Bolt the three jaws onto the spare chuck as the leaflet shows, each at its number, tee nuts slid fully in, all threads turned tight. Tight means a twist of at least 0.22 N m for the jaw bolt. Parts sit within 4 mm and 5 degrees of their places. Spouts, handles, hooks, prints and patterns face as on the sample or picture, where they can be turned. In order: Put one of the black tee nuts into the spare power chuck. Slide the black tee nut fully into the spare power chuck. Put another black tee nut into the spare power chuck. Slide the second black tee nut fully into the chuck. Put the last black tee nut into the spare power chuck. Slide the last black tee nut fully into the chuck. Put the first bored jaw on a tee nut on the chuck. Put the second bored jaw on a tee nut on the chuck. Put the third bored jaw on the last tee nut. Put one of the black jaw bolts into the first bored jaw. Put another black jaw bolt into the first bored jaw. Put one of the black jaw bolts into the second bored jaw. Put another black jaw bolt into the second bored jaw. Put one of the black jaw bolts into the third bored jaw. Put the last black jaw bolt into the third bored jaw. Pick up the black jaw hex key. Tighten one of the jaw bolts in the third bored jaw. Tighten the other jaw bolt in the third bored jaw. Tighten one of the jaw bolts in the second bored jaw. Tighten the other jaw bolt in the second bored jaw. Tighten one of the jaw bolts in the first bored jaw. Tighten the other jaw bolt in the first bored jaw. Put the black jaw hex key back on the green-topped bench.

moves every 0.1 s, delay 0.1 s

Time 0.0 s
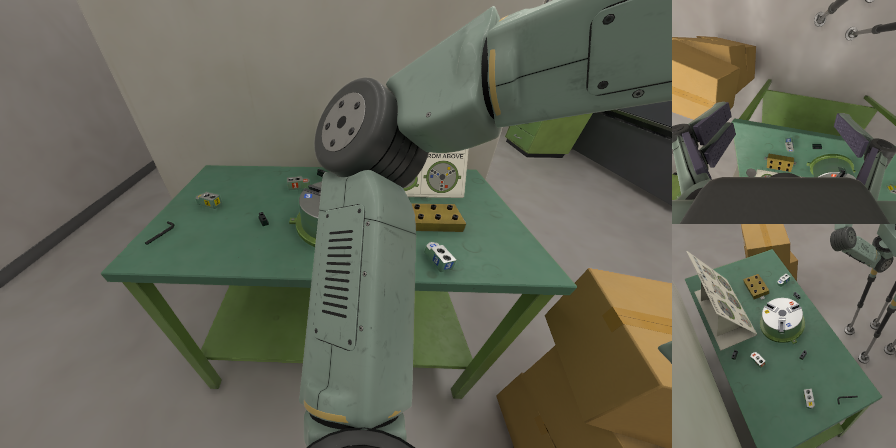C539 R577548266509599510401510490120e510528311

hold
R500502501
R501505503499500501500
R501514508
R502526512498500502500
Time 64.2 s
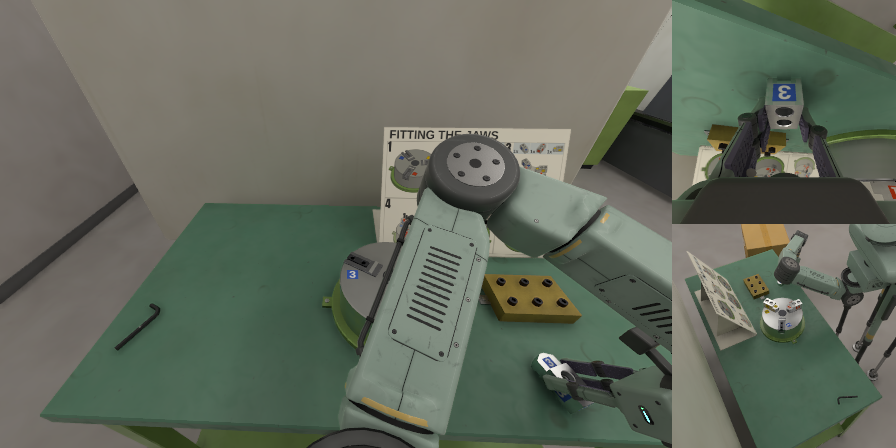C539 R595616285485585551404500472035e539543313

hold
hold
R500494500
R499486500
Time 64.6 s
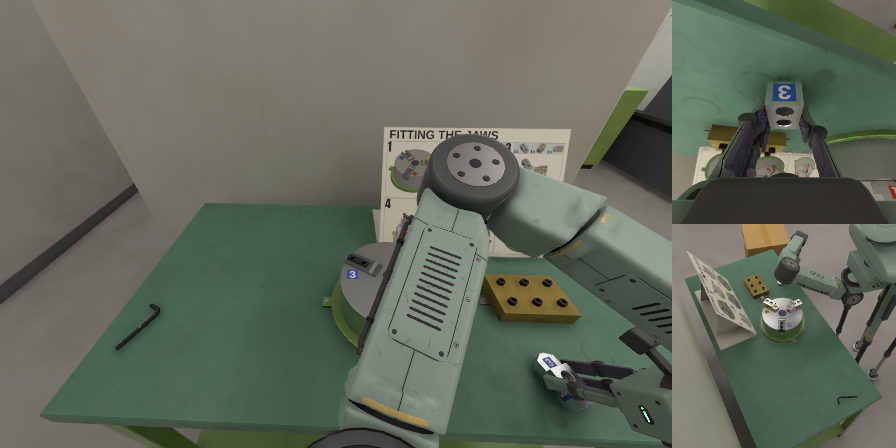C539 R595616285485585551404500472035e539542313

R496473502498503500500
R491461505496507502500
R482456511494514504500e460492510
R474456516491520505500
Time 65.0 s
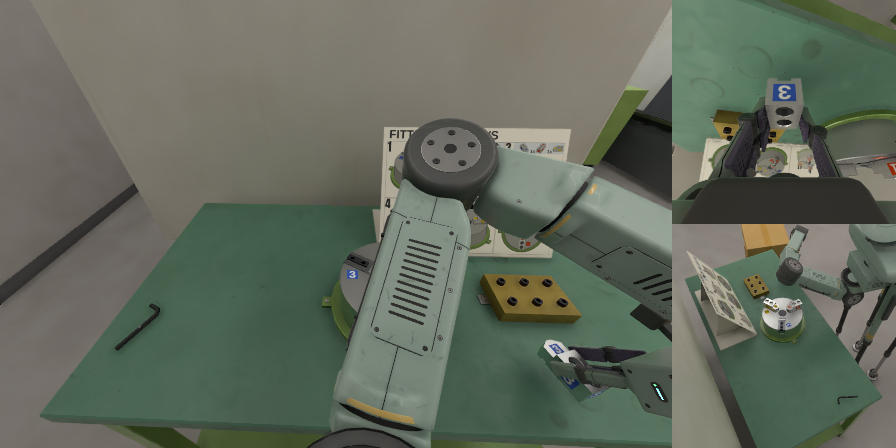C539 R592604287487587548402497479035e532538313

R465458521488527505500
R460459524486533505500
R457464526487536504500e424524511
R456470527488536503500e422516499
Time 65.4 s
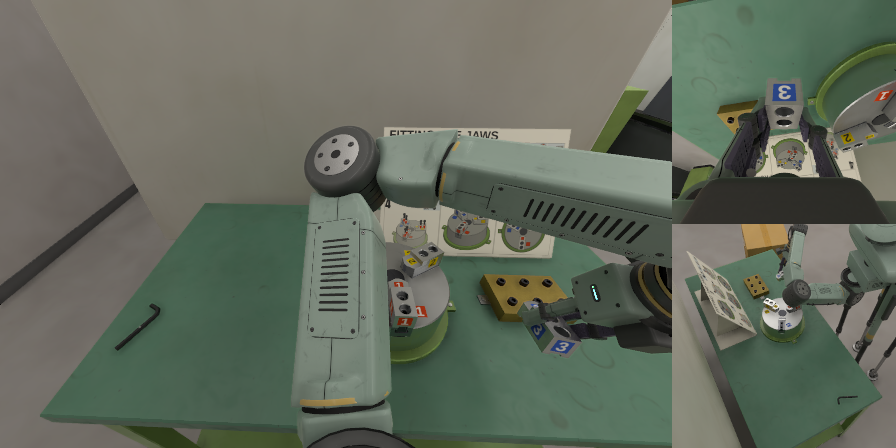C539 R574584297502595532405491531035e497545322

R456477526490537502500e423514490
R456482526491539500500e424513481
R456489527492539497500e427516474
R457493527493539495500e433517470
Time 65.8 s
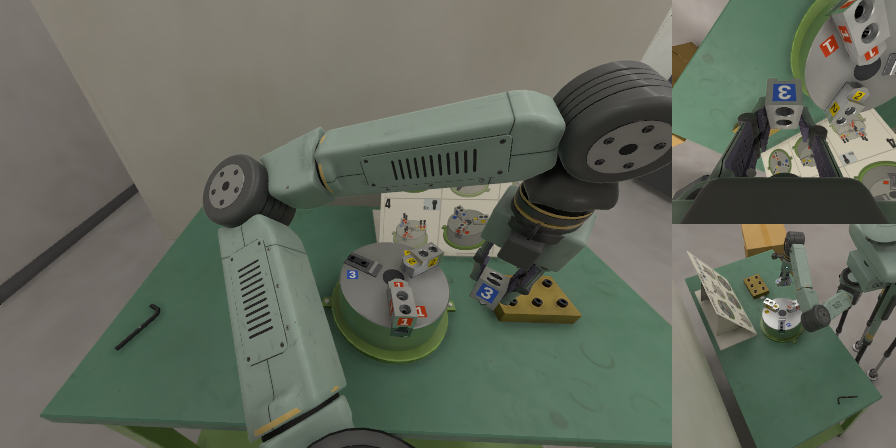C539 R555577309515598513436500577035e464552314

R457497526495538494500e443518469
R457498526496538492500e452520470
R456499526498538490500e461523473
R457501526499538488500e468520475
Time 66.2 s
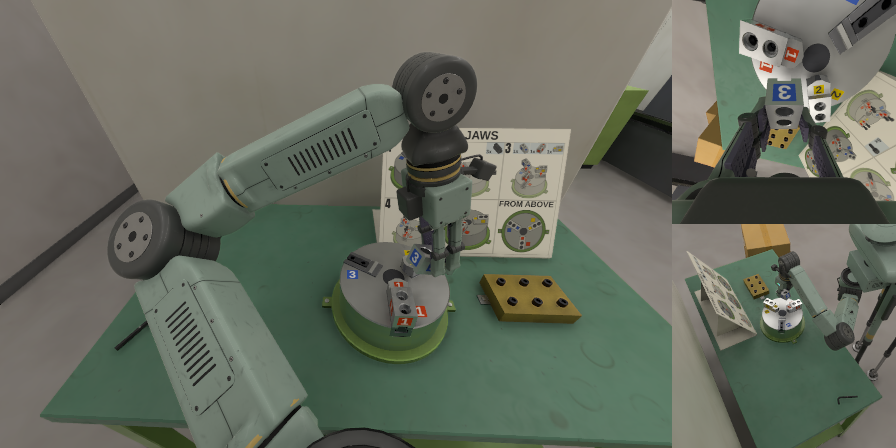C539 R537576320530595494488510599035e443562302

R457508526501537487500e472520476
R459515525502535486500e478520480
R465521521502529487500e483517483
R472523517502523488500e489518489
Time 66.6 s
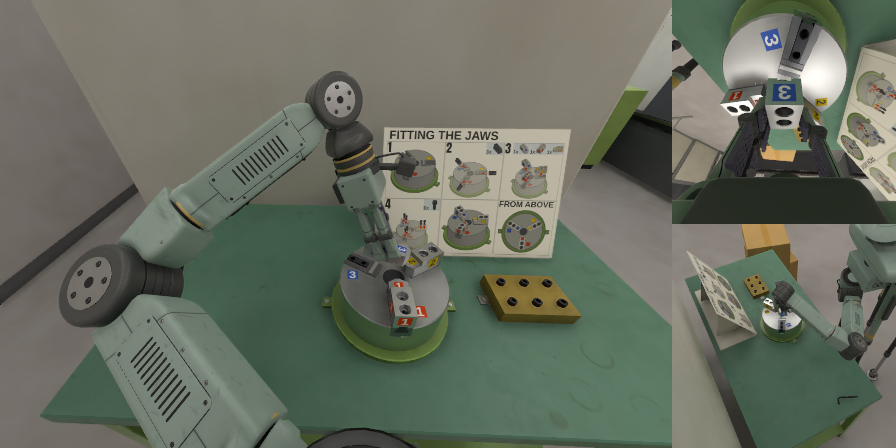C539 R520583331542588477538506592035e433571293

R482518511502516492500e494516495
R489511506502510495500e497508497
R495503503
hold
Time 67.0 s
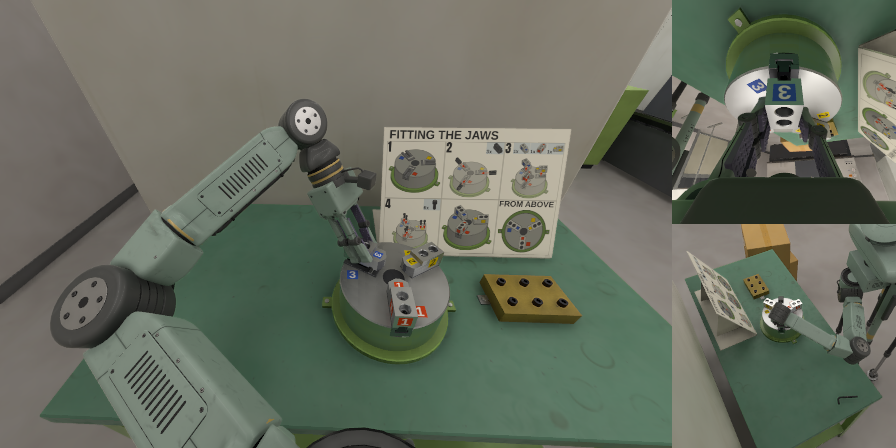C539 R514589334545585472553500585035e430575291

R500498500
hold
hold
R500499499
R500501499
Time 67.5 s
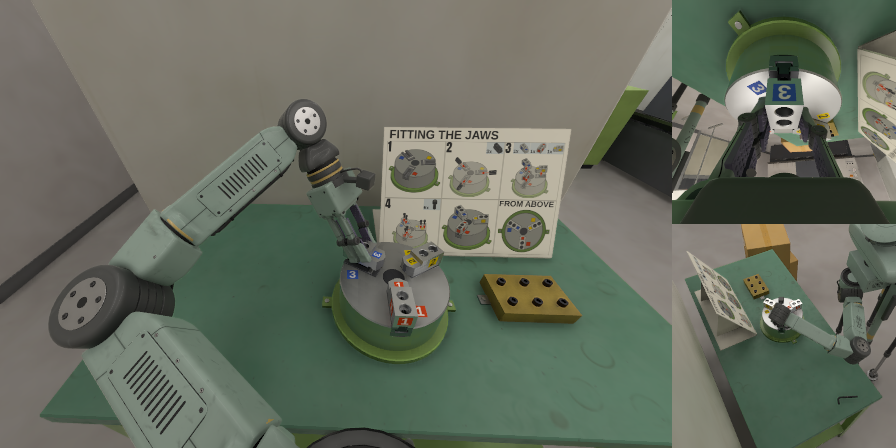C539 R514589334545585472553500585035e430575291

R500503499
R500505500
R500505500
R500504500
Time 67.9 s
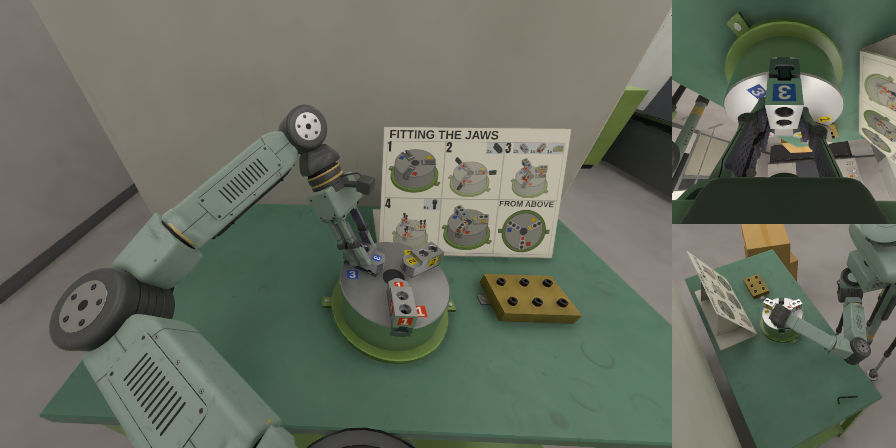C539 R514591334545585472553500585035e430577291

R500502500
hold
hold
R500500499500501500511
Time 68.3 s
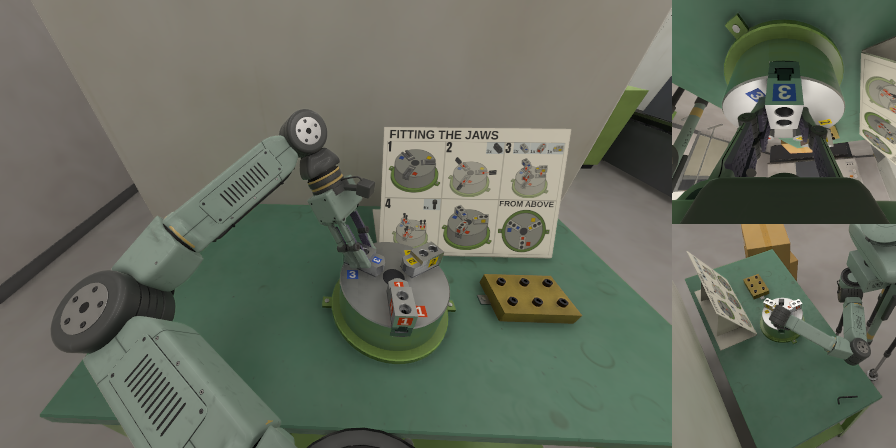C539 R514592334545585472553500585035e430577291

hold
hold
hold
hold
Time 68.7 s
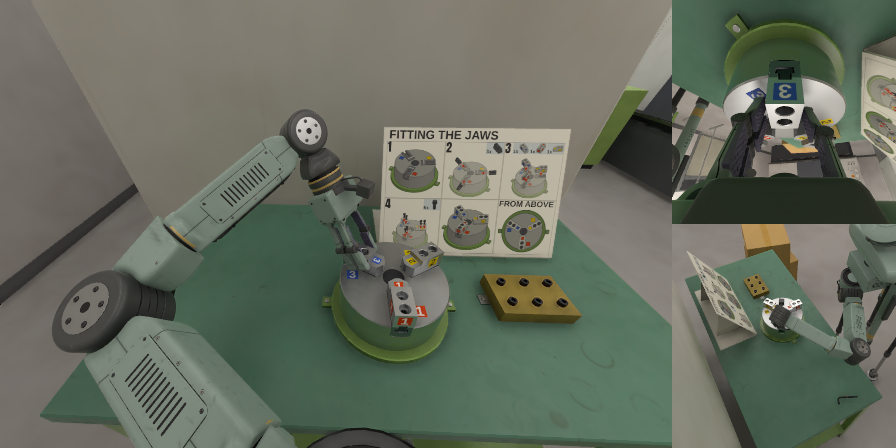C539 R514592334545585472553500585046e430577291

hold
R500494500
R501486500
R505476500500500501500
R511471499501500502500
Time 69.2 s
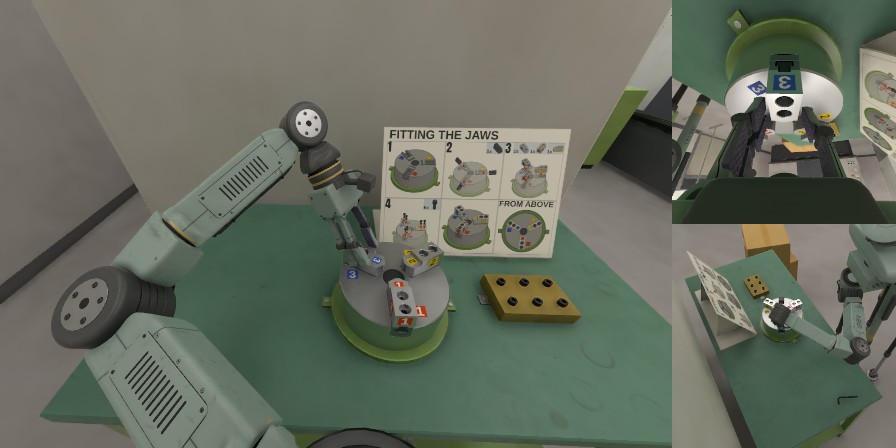C539 R515587334545585472553500585046e431574292

R521474496502500504500
R532480495504500506482
R543489493505500507500e522468516
R549496492505500508500
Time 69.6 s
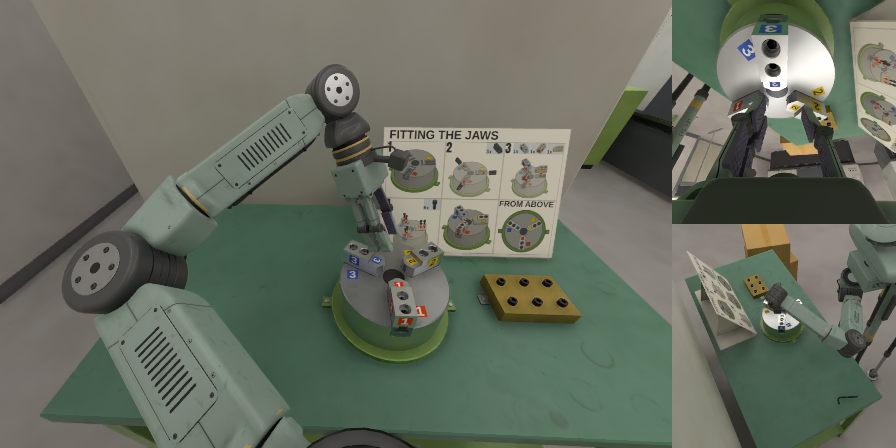C539 R525578332539589475553500585043e436565297

R552501492506499509500
R552506492506499509500
R552511492506500509500
R552517492506500509500e546485525
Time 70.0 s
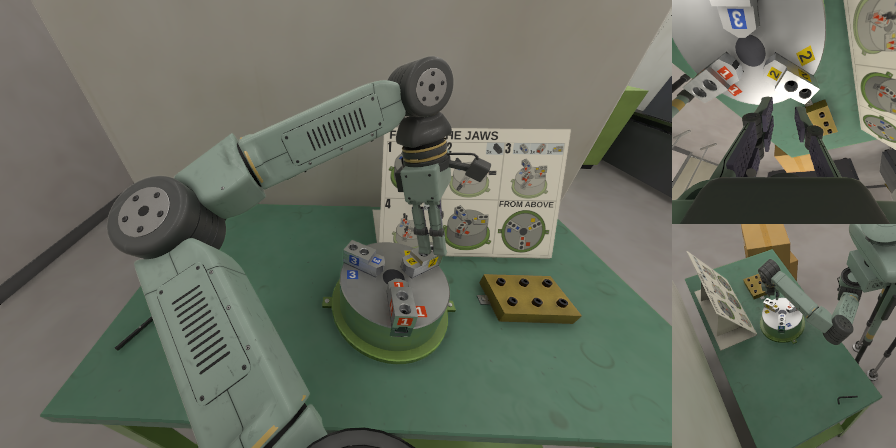C539 R550580328524596484553501585028e455549308

R553524492506500509500e550496528
R553530492507500509500e556508532
R551534493507499509500e556508527
R551536492506499508500
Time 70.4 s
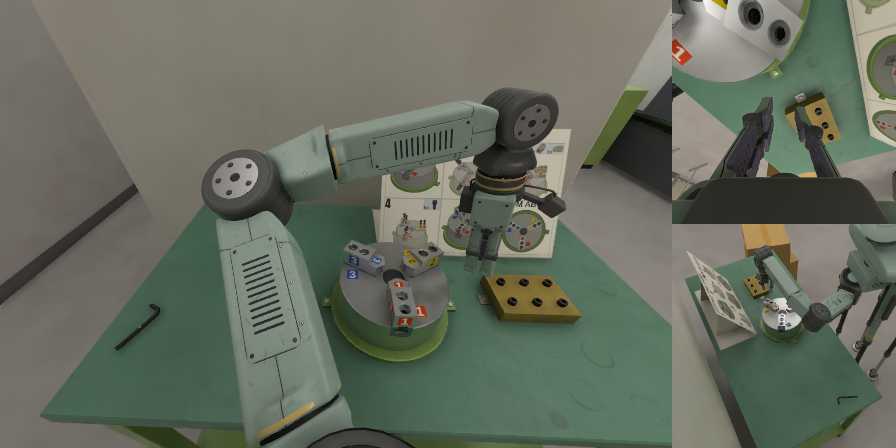C539 R573592325510599493553501585028e479550320

R544532493505500507500
R534525495504500506500
R523517497503500504500e529503505
R513510499502500502500e517508504
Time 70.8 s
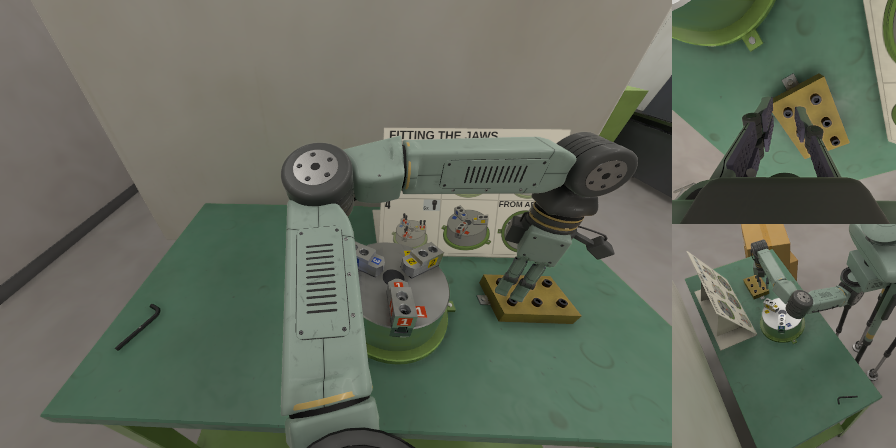C539 R587603322501600498552501585028e495549323

R506505500e507507503
hold
hold
hold
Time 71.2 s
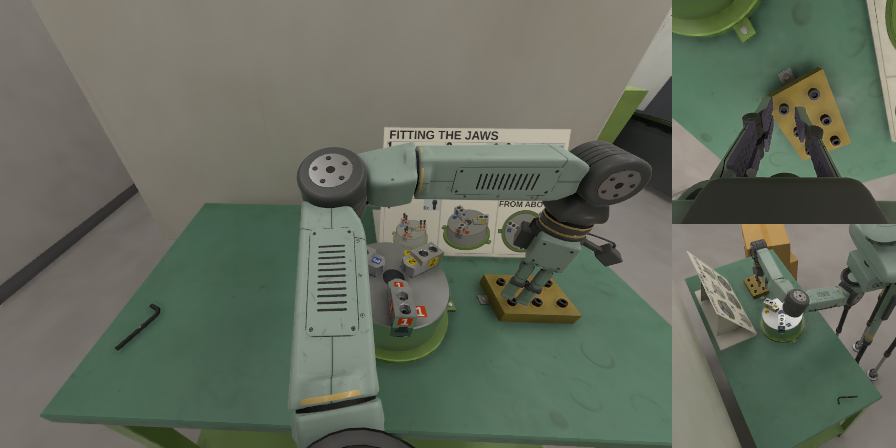C539 R590604322500600500553500585028e500551324

R500500500
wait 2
R501503500
R501506500
R501511499
R501513499
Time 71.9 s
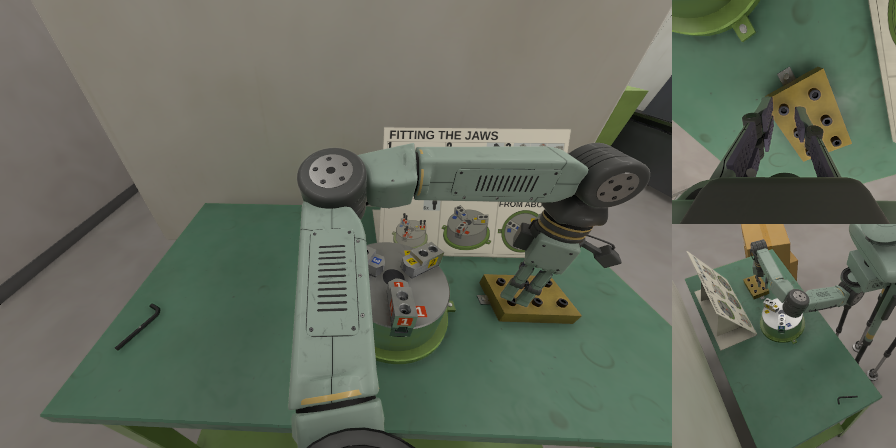C539 R590606322500600500553500585028e500552325

R501511500
R500508500501500499482
R500504500
R500502500500500500500
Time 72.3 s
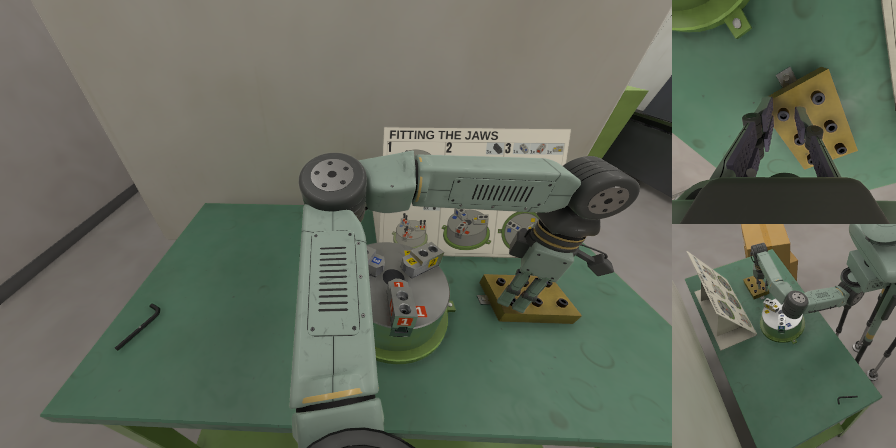C539 R590611322500600501553499585026e500554325

hold
hold
R500500500500500500494
hold
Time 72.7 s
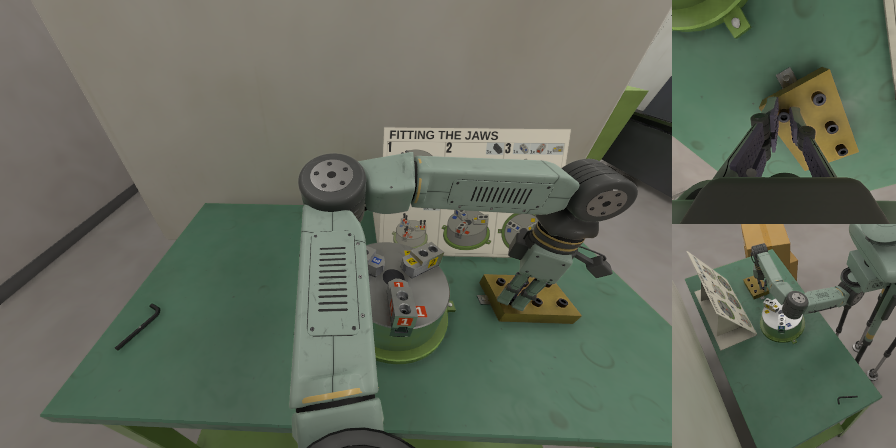C539 R590611322500600500553500585014e500554325

hold
R500494500
R500485500500500500504
R500472500
